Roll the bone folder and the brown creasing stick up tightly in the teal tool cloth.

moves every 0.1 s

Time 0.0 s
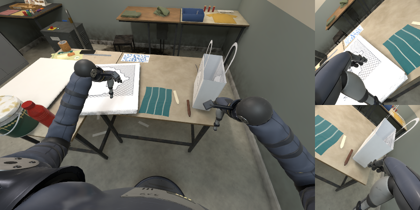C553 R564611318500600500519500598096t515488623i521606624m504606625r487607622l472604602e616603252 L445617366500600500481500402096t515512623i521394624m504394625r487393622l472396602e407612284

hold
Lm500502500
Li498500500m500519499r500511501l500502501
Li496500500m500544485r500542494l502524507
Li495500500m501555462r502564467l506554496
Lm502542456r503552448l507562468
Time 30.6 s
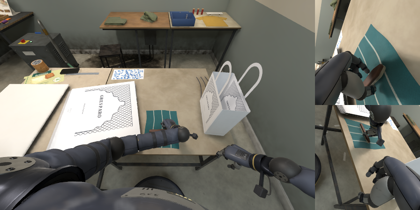C553 R581654281500600500432500573026t515518624i515575625m506544574r490540566l479539560e639563211 L515680333459591501497500400019t515477625i515430626m506456574r490459564l478460558e457622286

Lm500500501
Lr500501501l501501501
L500493500r500501501
L500482500
L496477497499505498500t500505500i500495500e484497508
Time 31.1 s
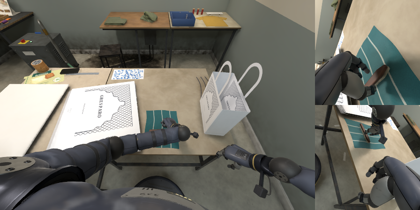C553 R581654281500600500432500573026t515518624i515575625m506544574r490540566l479539560e639563211 L515675333459591502497500400019t515477625i515429626m506457574r490460566l479461559e456622287

L489481491496514496500l500500501
R492503505500497500500 L483489486495522495500
R479509513500490500500 L481497483494525494500
R466514520500483500500 L481503482494526493500
R458518526500479500500 L481505483494526493500
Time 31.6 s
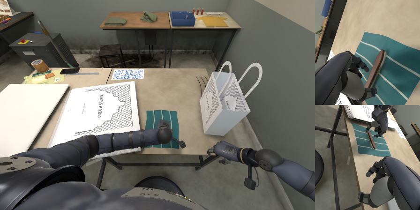C553 R571659287500600500420500560026t515518624i515575625m506544574r490540566l479539560e636578213 L507672325471595508456494410026t514481625i515425626m506456574r490460566l479461560e433620288

R453520529500477500500 L481505483494526493500
R451520530500476500500 L481505483493526493500e451479502
R451519528500479500500 L481505483493526493500
R452519525500483500500 L480505484493526493500
R453518520501488500500 L481505483494527493500
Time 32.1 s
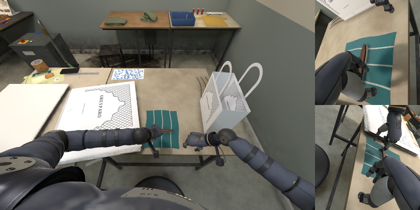C553 R546669302500600499404500526026t515518624i515575625m506544574r490540566l479539560e619606234 L497674316486599507419493442026t514481625i515425626m506456574r490460566l479461560e408610287

R454517515501494500500 L481504484494527493500
R456515511 L481505484493526493500
R460513510 L481505485493526493500
R471510507 L485504489495520494500
R486504503
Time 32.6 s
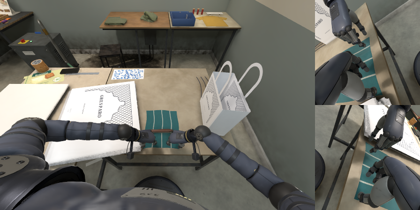C553 R526676307500600500403500523026t515518624i515575625m506544574r490540566l479539560e603617246 L489676308499600501402500481026t514481625i515425626m506456574r490460566l479461560e395594292

hold
L501500500
hold
hold
R500506502 L500506503
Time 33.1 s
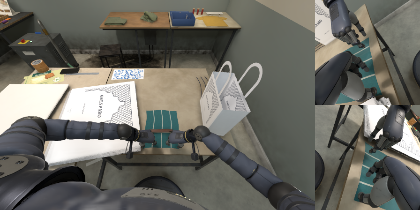C553 R526676307500600500403500524026t515518624i515575625m506544574r490540566l479539560e602617246 L489676308500600500402500481026t514481625i515425626m506456574r490460566l479461560e395593292

R500512504 L501512504
R500515505 L503514504
R500513505500499500500t500504500i500497500 L503513504500500499500t501493500i500506500
R499508503t500505500i500496500 L502508503t501492500
R497502502 L503503501i500507500
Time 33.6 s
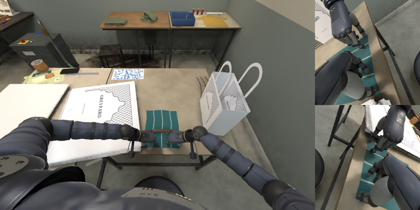C553 R526682310500600500403500523023t515520624i515572625m506544574r490540566l479539560e600618248 L490682310500600500402500481019t515477625i515429626m506456574r490460566l479461560e398596294

R497502501t500504500i500496500 L503502501t500499499i500507499
R497502501t500504500i500496500 L503502501i500507499
R497502501 L503502501i500506500
R497502500t500504500i499496500 L502502500
R497502500t500504500i499496500 L502502500i500504500
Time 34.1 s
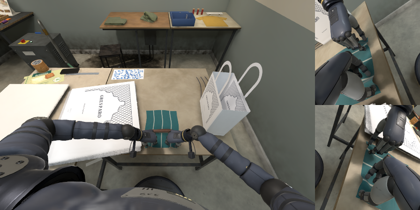C553 R524682310500600500403500523017t515524624i515568625m506544574r490540566l479539560e598619249 L492682310501600500402501481015t515477624i515438626m506456574r490460566l479461560e399597294

R497502500t500505500 L502502500t500501500i500505500
R497502500t500505500i500496500 L502502501i501505500
R497502500t500505500i500496500 L502502501i501505500
R497502500t500505500i500496500 L502502500i501505500
R497502500t501505500i501496500 L502502500i500505500
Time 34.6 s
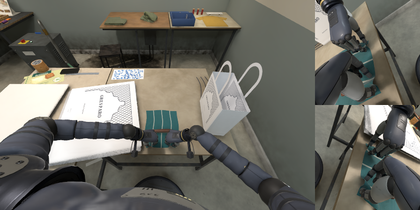C553 R522682310500600500403500523009t514529625i515562625m506544574r490540566l479539560e597619249 L494682311501600500402501481013t515478624i516445626m506456574r490460566l479461560e400597294

R497502500t501505500i501495500 L502502500i500505500
R497502500t501506500 L502502500i500505499e504499505
R497502500t500506500i500495500 L503502500i501505499e504499505
R497502500t500506499i500496500 Lt501495500e503500502
R498502500t500506499i500495500 L501501501t501487498i501509497m500500498r500500498l500500498
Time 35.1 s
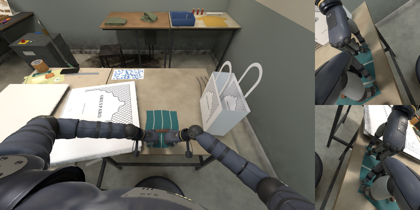C553 R521682311500600500403500523000t515536624i516555626m506544574r490540566l479539560e596620250 L495682311500600500402500481009t515478624i517452625m506456574r490460566l479461560e401597296

R499501500t500506500i500495500 L501500501t502480496i503515494m500500497r500500497
R500499500i500495499 L501498500t502479495i504517492m500500497l501500497
R501496500t500504500i501495499 L500495500m500500497r500500497
R501491502t500507499i501494498 L499491502t501483495i503515492m500500497r500500497l501499497
R500488504t500508499 L500487505t502482495m500500497
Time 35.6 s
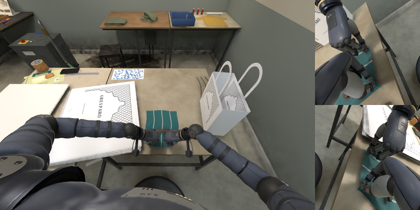C553 R521679311500600500403500523000t515539625i516553626m506544574r490540566l479539560e597619250 L495679311500600500402500481000t515469623i518455623m506456569r490460561l479460556e401596296

R500491503t500506499i500497499 L500491504m500500497r500500497l500500498
Rt502510497i502490497m500500499r500500499l500500499 Lm500500497l500500498
Rt502516493i503482493m500500497r500500497l501500497 Lm500500497r500499497l500500498
Rt503521491i504477491 Lm500500497l500499498
Rm500500497r500500497l501501497 Lm500500497l500499498
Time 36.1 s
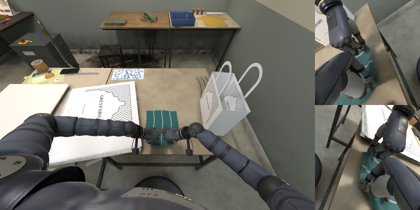C553 R521678312500600500403500523000t514539625i517551626m506544572r490540563l479539557e597619251 L495678312500600500402500481000t515468623i518454624m506456565r491459558l479459553e400595297

Rm500500497r500500497l501500497 Lm500499498r499499499
R500496505499500499500t503523491m500500497 L500496505499500500500r499499499l500499499
R499491512497500497500m500500497r500500497l500500498 L501491511497500500500m500499499l500499499
R499486519496500496500m500500497r500501497l500500498 L501487518496500500500r500499499
R499484523496500496500m500500497l500500498 L500484523496500500500
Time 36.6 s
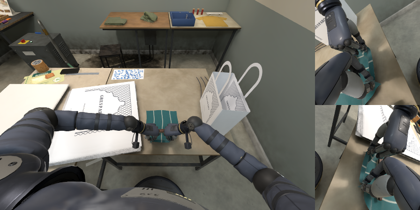C553 R521673317504600496403505523000t515539625i517551626m506544567r490540559l479539553e595617256 L495674317500600496402500481000t515468623i518454624m506455563r490458556l478458551e401592300

R500485526497500496500m500500497r500501498l500501498 L500485526497500500500r500499499
R500488529497501496500m500500497r500501498 L501488528497500501500
R500494530497501496500 L501494529497500501500
R500500530496500496500m500501498r500501499l500501499 L501500530497500500500
R500506528496500496500r499501499 L501507527496500500500
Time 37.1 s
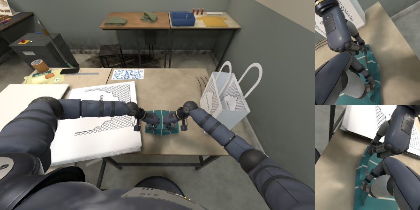C553 R521670332511599489404514522000t515539625i517551626m506544563r490542557l478541551e587613270 L496670332500600490402498481000t515468623i518454624m506455563r490457556l478458551e406586308

R500511524497500496500l500501499 L501511523496500500500
R500515518497501496500r499501499 L500514518497500500500
R500516514497501496500 L500516514497500500500
R499514511498500496500 L500514510497500500500
R499512507498500496500r500501500 L500511507497500500500
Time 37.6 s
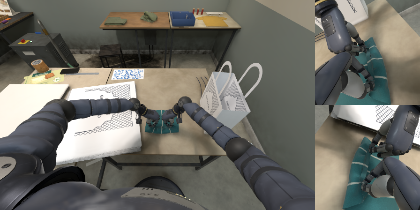C553 R521677341518597483405522522000t515539625i517551626m506545563r489543556l478542551e576609280 L496677340500599484402497482000t515468623i518454624m506455563r490457556l478458551e413591309

R500507504498501497500 L500506504498500500500
hold
hold
hold
hold
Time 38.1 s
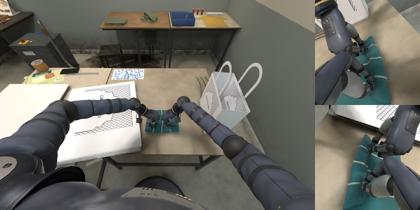C553 R521679341520596482406524523000t515539625i517551626m506545563r490543556l478542551e573609281 L496678341500598482402496482000t515468623i518454624m506455563r490457556l478458551e415592309

hold
hold
hold
hold
hold
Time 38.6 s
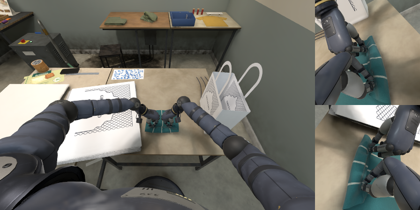C553 R521679341520596482406524523000t515539625i517551626m506545563r490543556l478542551e573609281 L496678341500598482402496482000t515468623i518454624m506455563r490457556l478458551e415592309

hold
hold
hold
hold
hold
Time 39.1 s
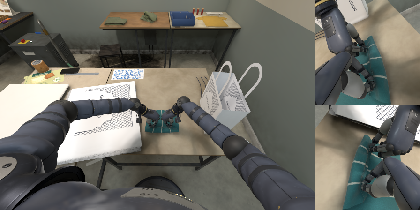C553 R521679341520596482406524523000t515539625i517551626m506545563r490543556l478542551e573609281 L496678341500598482402496482000t515468623i518454624m506455563r490457556l478458551e415592309

hold
hold
hold
hold
hold
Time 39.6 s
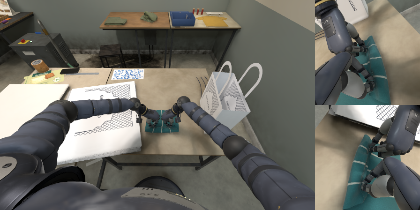C553 R521679341520596482406524523000t515539625i517551626m506545563r490543556l478542551e573609281 L496678341500598482402496482000t515468623i518454624m506455563r490457556l478458551e415592309

hold
hold
hold
hold
hold
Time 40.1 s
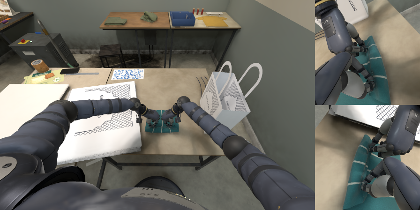C553 R521679341520596482406524523000t515539625i517551626m506545563r490543556l478542551e573609281 L496678341500598482402496482000t515468623i518454624m506455563r490457556l478458551e415592309

hold
hold
hold
hold
hold
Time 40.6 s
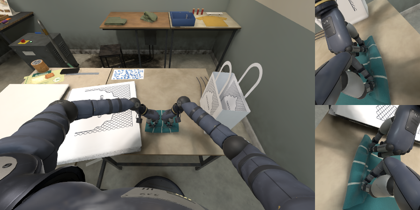C553 R521679341520596482406524523000t515539625i517551626m506545563r490543556l478542551e573609281 L496678341500598482402496482000t515468623i518454624m506455563r490457556l478458551e415592309

hold
hold
hold
hold
hold
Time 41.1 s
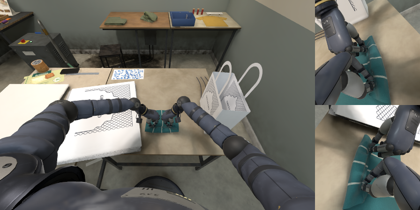C553 R521679341520596482406524523000t515539625i517551626m506545563r490543556l478542551e573609281 L496678341500598482402496482000t515468623i518454624m506455563r490457556l478458551e415592309

hold
hold
hold
hold
hold
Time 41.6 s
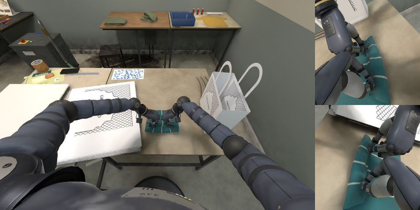C553 R521679341520596482406524523000t515539625i517551626m506545563r490543556l478542551e573609281 L496678341500598482402496482000t515468623i518454624m506455563r490457556l478458551e415592309

hold
hold
hold
hold
hold
